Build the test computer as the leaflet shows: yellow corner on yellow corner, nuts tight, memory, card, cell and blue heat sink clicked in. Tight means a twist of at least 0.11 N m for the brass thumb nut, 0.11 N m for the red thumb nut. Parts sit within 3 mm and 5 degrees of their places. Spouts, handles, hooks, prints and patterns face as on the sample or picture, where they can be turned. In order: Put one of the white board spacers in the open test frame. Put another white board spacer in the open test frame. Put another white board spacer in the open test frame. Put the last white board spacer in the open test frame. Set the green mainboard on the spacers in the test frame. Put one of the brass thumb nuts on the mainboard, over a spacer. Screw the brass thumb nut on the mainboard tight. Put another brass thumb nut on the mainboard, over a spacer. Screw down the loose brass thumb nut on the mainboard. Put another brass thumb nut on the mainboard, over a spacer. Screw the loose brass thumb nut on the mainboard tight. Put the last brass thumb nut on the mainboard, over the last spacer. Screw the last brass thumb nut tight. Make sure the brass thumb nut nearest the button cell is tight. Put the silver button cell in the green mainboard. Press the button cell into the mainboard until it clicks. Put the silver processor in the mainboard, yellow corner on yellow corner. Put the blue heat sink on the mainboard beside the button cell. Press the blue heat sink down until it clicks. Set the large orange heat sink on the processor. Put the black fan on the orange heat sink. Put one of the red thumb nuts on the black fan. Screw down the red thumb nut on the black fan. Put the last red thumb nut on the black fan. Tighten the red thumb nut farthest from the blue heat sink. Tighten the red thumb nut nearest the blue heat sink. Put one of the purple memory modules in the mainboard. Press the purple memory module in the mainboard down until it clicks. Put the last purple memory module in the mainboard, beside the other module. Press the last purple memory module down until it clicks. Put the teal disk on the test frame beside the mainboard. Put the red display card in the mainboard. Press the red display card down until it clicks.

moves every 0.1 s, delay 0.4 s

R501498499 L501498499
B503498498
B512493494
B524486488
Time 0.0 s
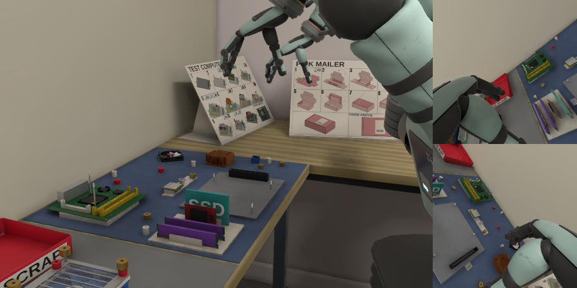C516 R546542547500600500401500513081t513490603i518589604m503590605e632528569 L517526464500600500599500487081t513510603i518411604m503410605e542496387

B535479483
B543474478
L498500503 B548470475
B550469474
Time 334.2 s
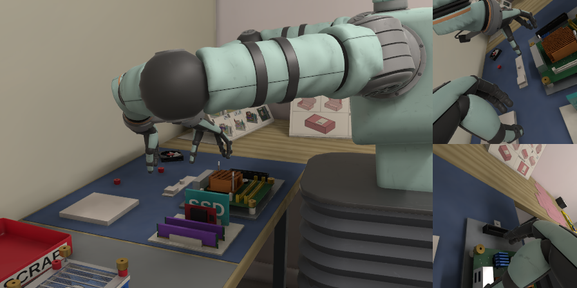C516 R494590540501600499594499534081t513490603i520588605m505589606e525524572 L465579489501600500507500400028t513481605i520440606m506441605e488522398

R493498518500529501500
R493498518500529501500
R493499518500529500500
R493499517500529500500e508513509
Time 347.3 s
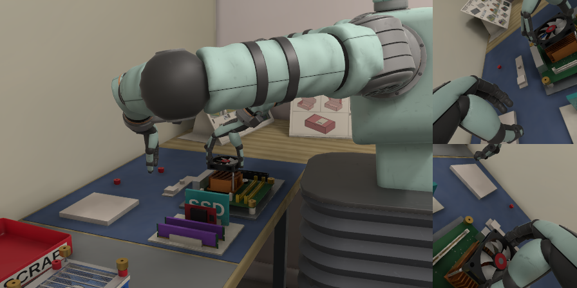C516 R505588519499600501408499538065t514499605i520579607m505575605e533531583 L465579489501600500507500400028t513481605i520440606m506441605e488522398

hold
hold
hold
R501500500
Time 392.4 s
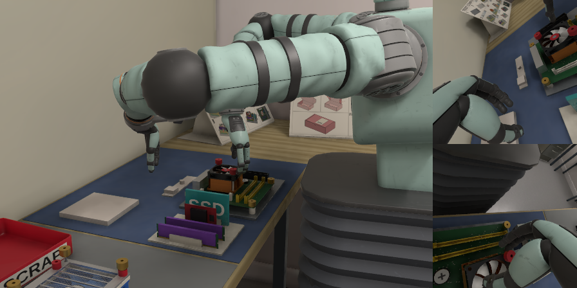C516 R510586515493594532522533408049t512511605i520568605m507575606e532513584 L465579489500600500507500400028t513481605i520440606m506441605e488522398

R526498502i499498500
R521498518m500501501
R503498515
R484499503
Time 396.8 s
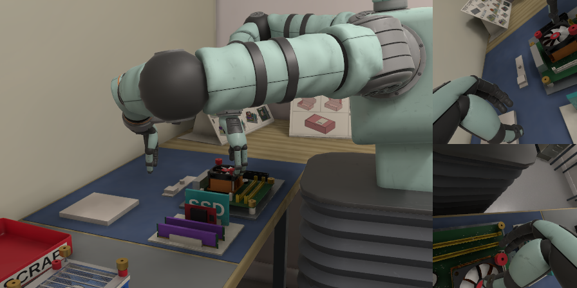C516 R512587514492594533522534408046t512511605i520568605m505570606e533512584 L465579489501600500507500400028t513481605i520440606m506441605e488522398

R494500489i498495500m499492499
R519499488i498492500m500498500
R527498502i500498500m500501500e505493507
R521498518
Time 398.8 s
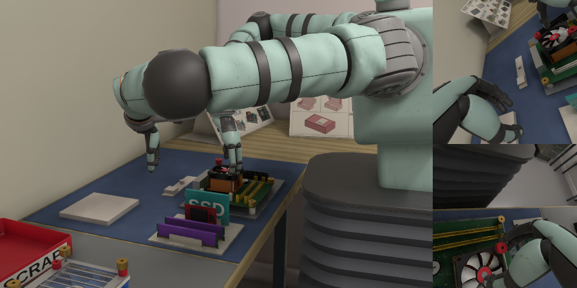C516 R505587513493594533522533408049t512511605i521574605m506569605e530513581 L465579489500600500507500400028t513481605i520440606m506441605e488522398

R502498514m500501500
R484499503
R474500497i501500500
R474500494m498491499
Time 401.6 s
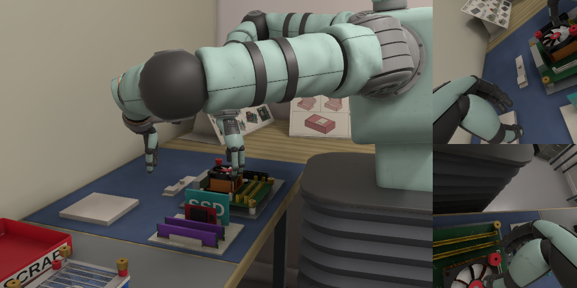C516 R510587509493594533522534408044t512511605i520568605m505568605e529511579 L465579489500600500507500400028t513481605i520440606m506441605e488522398

R506499508
R514499520
R508499521
R492499509
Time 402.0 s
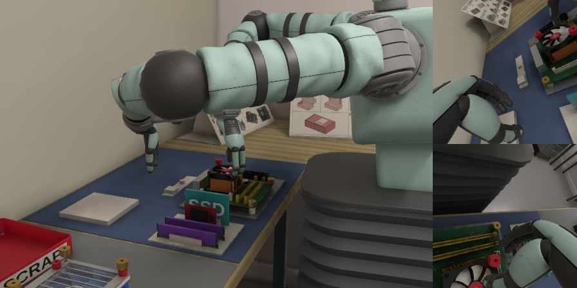C516 R510587509493594533522534408045t512511605i520568605m506568605e529511579 L465579489501600500507500400028t513481605i520440606m506441605e488522398

R479499499m499498500
R472499495m498494500
R483500492m497490500
R507500487501501501500i496492500
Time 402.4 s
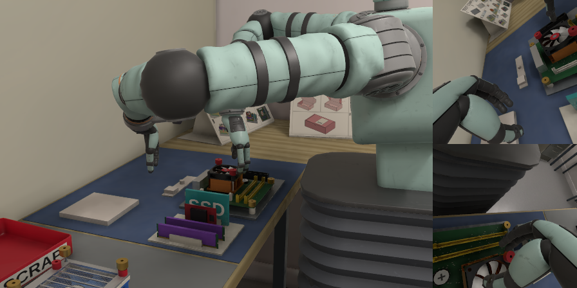C516 R511587515493594532522533408048t512511605i520568605m508573605e532511584 L465579489500600500507500400028t513481605i520440606m506441605e488522398

R524499493i498494500m500499500e500493500
R525497512i499498500m500501500e510493514
R513498518e511497515
R493499508i501501500
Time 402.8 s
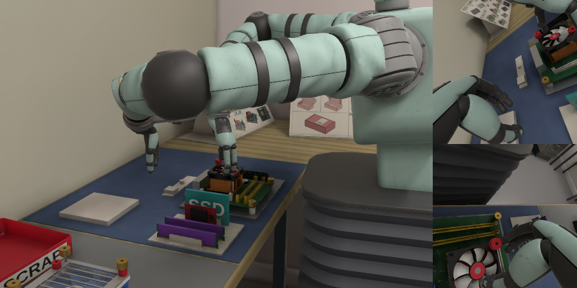C516 R508587511493594533522534409045t512511605i520569605m505567605e529512580 L464580489501600500507500400028t513481605i520440606m506441605e488522398

R478499499
R471499496m498494499
R483500492m498490499
R506500486m499496500
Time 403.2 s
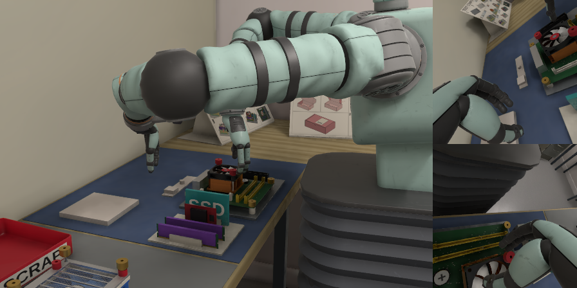C516 R512587515493594533522534408047t512511605i519567605m507573606e532510583 L465579489500600500507500400028t513481605i520440606m506441605e488522398

R523499494i497493500m500499500
R525498513i499498500m500501500
R513498518
R493499508i500501500
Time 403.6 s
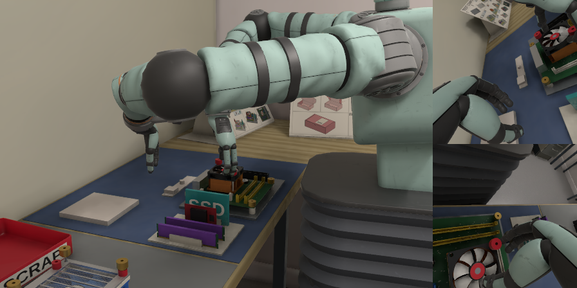C516 R506587511493594533522534409045t512511605i521569605m505567605e529511579 L464580489501600500507500400028t513481605i520440606m506441605e488522398

R478499499
R471500496m499494500
R483500492m498491500
R506500486
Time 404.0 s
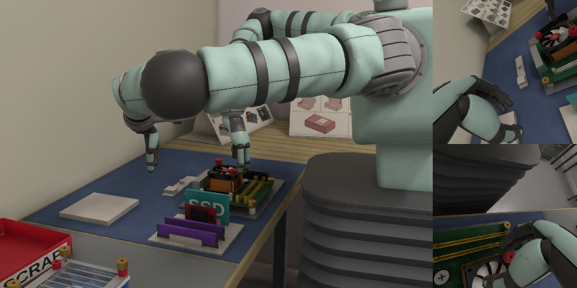C516 R511587515493594533522534408047t512511605i520567605m507573605e532510583 L465579489500600500507500400028t513481605i520440606m506441605e488522398

R518499486i498494500m500499500
R513498493i500498500m500501500
Ri501500500
Ri501501500
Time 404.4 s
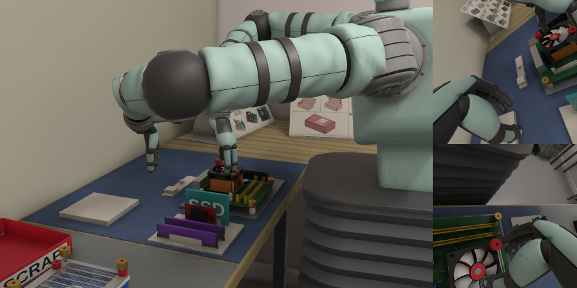C516 R508587510493594533522534409045t512511605i520569605m505567605e529511579 L464580489501600500507500400028t513481605i520440606m506441605e488522399

Ri500501500
hold
hold
hold
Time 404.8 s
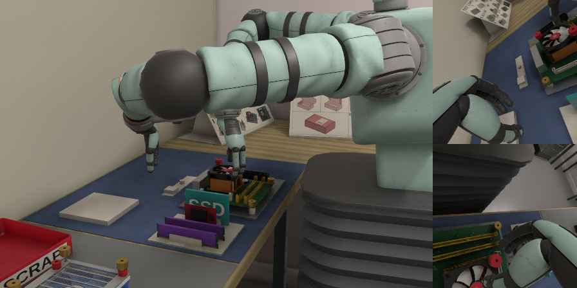C516 R510587509493594533521534409045t512511605i520568605m505568605e528511578 L465579489500600500507500400028t513481605i520440606m506441605e488522398

hold
R500501502491495497500t500505500i500494500m500494500
R500503503481491493500t500511500i500489500m500489500
R500504505478490493500t500505499i500497500m500498499
R500504505480490495500t502520495i499490498m500491497
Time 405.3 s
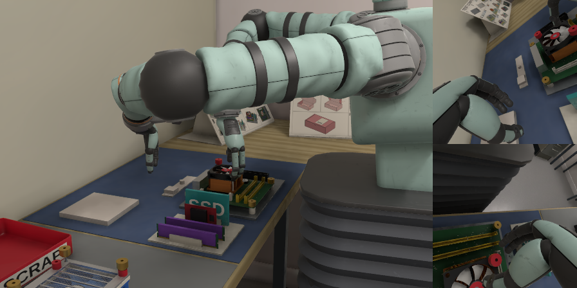C516 R509587509493594533522534408045t512511605i520568605m505568605e528511578 L465579489501600500507500400028t513481605i520440606m506441605e488522398

R501502503487494497500t500503500i500497500m500497500
R501500500t500502500i500496500
Rt500500501m500500501
Rt502520493i499490497m500491497
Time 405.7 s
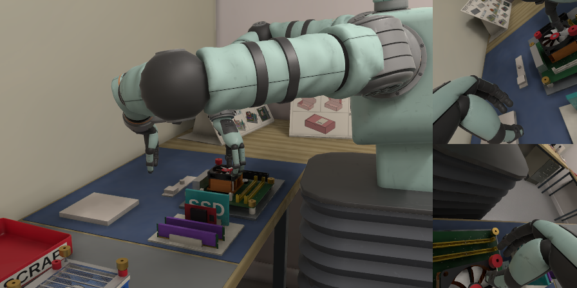C516 R509589510500600503537503407029t513520604i520561605m505561604e535524587 L465579489501600500507500400028t513481605i520440606m506441605e488522398

Rt500504500i500498500m500498500
Rt499495501i500501501m500501501
Ri501504501m500500502
Rm500497501
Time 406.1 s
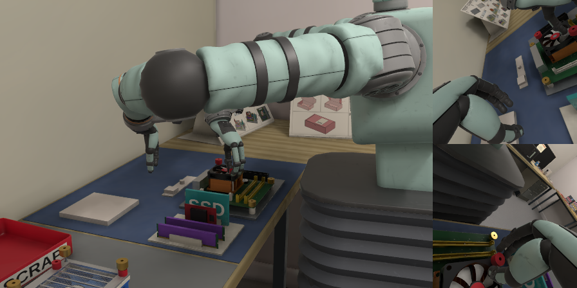C516 R509589509501600499539499408017t513527603i520556605m505556604e536526588 L465579489500600500507500400028t513481605i520440606m506441605e488522398

hold
Rm500495500
Rt501506499i499498500m500498499
Rt501514497i499494499m500496498
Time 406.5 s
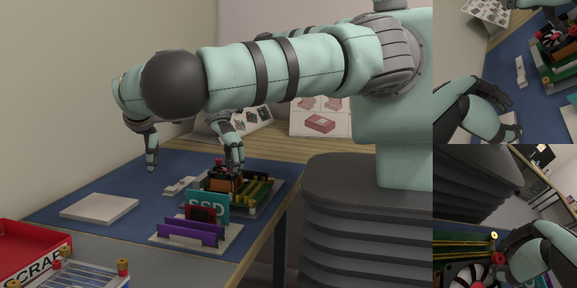C516 R509589509501600499539499408020t513523604i520557605m505554605e536526588 L465579489501600500507500400028t513481605i520440606m506441605e488522398

Rt502521493i499490497m500493495
Rt502518493i499491497m500492496
Rt501511497i499495499m500494498
Ri499496499
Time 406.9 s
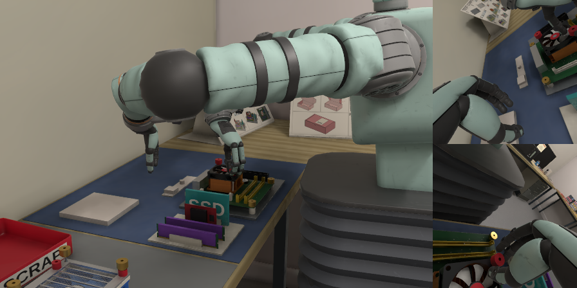C516 R509589509501600500539499408014t513527604i520556605m505551605e536526588 L465579489501600500507500400028t513481605i520440606m506441605e488522398

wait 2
R502499500500507500500t501513496i500494499m500493497
R502499500500514500500
R502499500500516500500t502514495m499492497
R502499500500516500500t503516494i499494498m499491496e504493505
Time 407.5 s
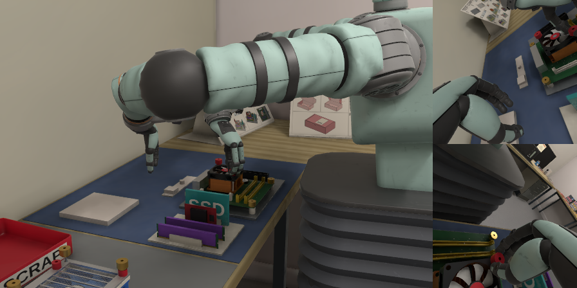C516 R509589509501600500537499407010t513529604i519553604m505550605e536526588 L465579489501600500507500400028t513481605i520440606m506441605e488522398

R502499500500517500500t504518493i498493498m499490496
R501499499500517500500t505519492m500490495
R501499500501517500500
R502499500501517500500
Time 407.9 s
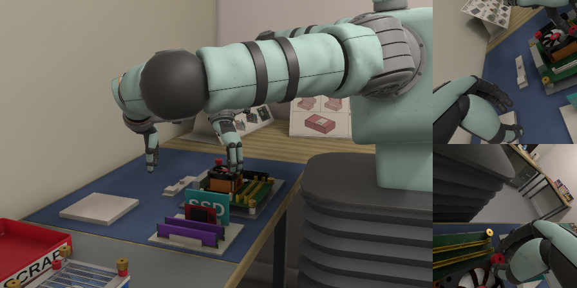C516 R509589509501600499513499401009t511529604i520551605m505550605e539524591 L465579489501600500507500400028t513481605i520440606m506441605e488522398

R503499499500517500500
R503498499500517500500t508518493i499492497m499490495
R503498499500517500500
R503499499500517500500
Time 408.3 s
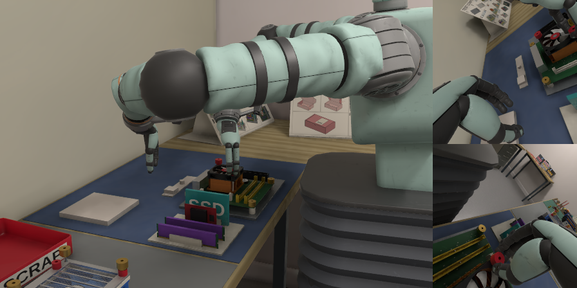C516 R509589510501600500490500400008t510530603i520552605m506549605e541520593 L465579489501600500507500400028t513481605i520440606m506441605e488522398

R503499499500517500500
R503498499500517500500t511518493
R503498498500517500500
R503498498500516500500t513518493
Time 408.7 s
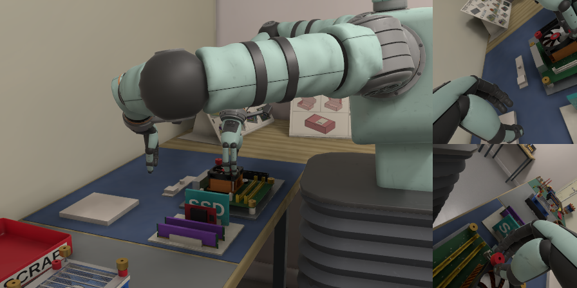C516 R509590510501600500465500406007t508530603i520551605m506549605e542519595 L465579489501600500507500400028t513481605i520440606m506441605e488522398

R502498498500510500500
hold
hold
Rt511514495i498494498m499493497
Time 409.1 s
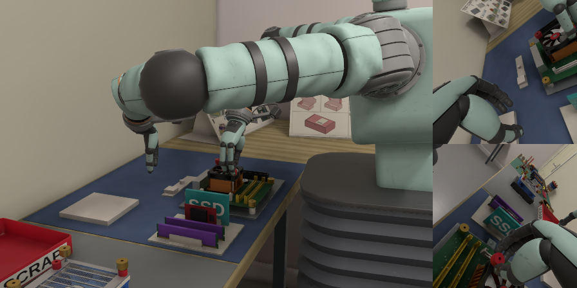C516 R509590510501600500443500418007t508530603i521551605m506549605e544524596 L465579489501600500507500400028t513481605i520440606m506441605e488522398

Rt504505499i499498499m500497499
Rt500499500i500501500m500501500
Rt500499500i500501500m500501500
Rt501498500i500502500m500502500
Rt502498500i500503500m500502500
Rt502497500i500504500m500504500
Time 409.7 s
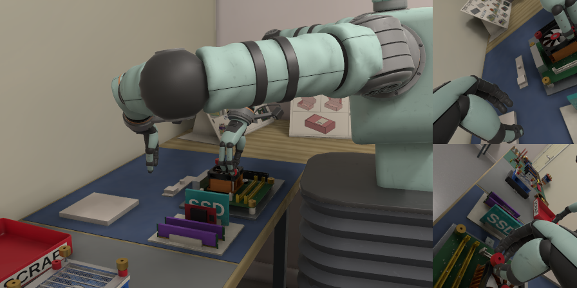C516 R509589509501600500441500420010t507528603i521552605m506550605e544524596 L465579489501600500507500400028t513481605i520440606m506441605e488522398

Rt502497499i500502500m500504499
hold
R501499500t501499500i500499500m500502500
Rt502499501i500500501m500502500
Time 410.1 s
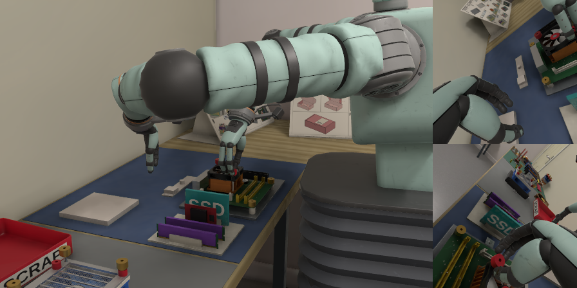C516 R510589509501600500441500420016t508525603i521555605m506553605e544525596 L465579489501600500507500400028t513481605i520440606m506441605e488522398

Rt503499502i500501501m500502501
R501499500500497500500t503499501
R502499500501482500500
R502499500501465500500t502499500
R499499501500459500500
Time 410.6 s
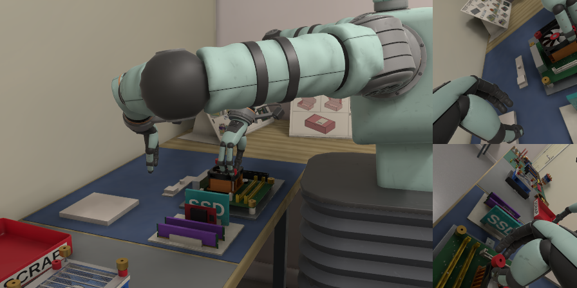C516 R510589509501600500441500420020t510523604i521555605m506556605e544525596 L465579489501600500507500400028t513481605i520440606m506441605e488522398

R498498500499458500500
R500497499499456500500
R502497499499456500500
R502498499499470500500
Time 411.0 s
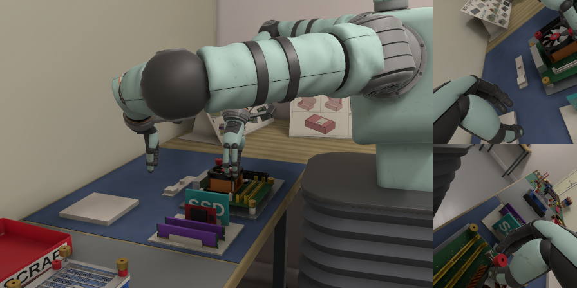C516 R510590510501600501480501402022t512522604i521556606m506557605e540516593 L465579489500600500507500400028t513481605i520440606m506441605e488522398

R501498499499489500500
hold
R502499500500500500500
hold
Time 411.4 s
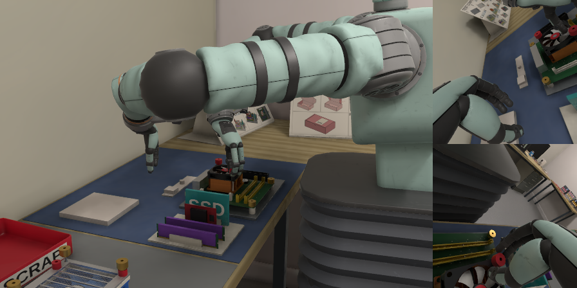C516 R509589509501600500539500408022t513522604i521556606m506557605e535522587 L465579489501600500507500400028t513481605i520440606m506441605e488522398

Rt500501500i499497500m500498500
Rt500504500i499494500m500495500
hold
Ri500494500m500495500
Rt500503501m500495500
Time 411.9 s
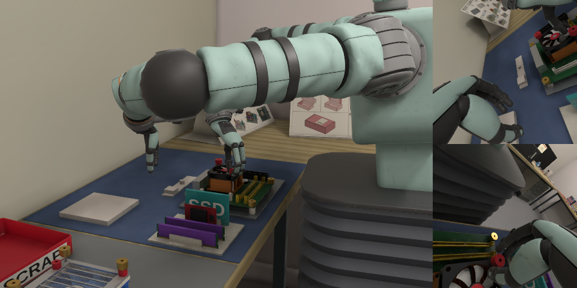C516 R510589509501600500540499408022t513522604i520556606m506557605e535523587 L465579489501600500507500400028t513481605i520440606m506441605e488522398

Rt500502500i500497499m500499500
Rt501509497i499495498m499497498
Rt502516494i498492496m499494496
Rt502517493i498491496m499493496
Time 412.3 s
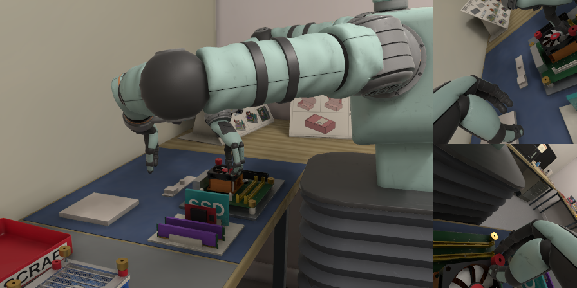C516 R510589509501600500539499408013t513525605i520550606m506551606e535523587 L465579489501600500507500400028t513481605i520440606m506441605e488522398

Rt501517494i498489496m500492497
Rt501517494m500492497
hold
Rt501518493
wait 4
